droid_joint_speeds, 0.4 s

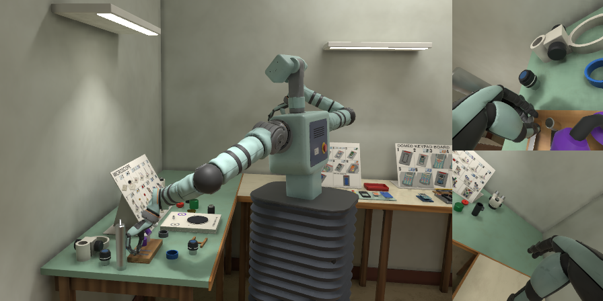R joints -49 82 80 119 128 -93 37, 303 -477 425, 0 0 -100, 100 6 0, 81, tips 13 -10 103, 18 89 104, 3 90 105. L joints 17 72 -39 95 54 -85 131, 406 529 39, 0 0 -100, -36 -93 0, 4, tips 13 -31 105, 21 -49 106, 5 -47 105. Torso joints 277. Base. Camera -504 1468 631, 50 -85 -17, -86 -51 2

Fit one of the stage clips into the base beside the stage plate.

[0.00, 0.00, -0.01, 0.00, -0.01, 0.01, 0.00, 0.00, 0.000, 0.000, 0.000, 0.000, 0.000, 0.000, 0.000, 0.000, 0.000, 0.03, 0.20, 0.03, 0.19, 0.21, -0.11, 0.05, 1.00, 0.000, 0.000, 0.000, 0.000, 0.000, 0.000, 0.000, 0.000, 0.000, 0.002, 0.000, 0.000, 0.000]
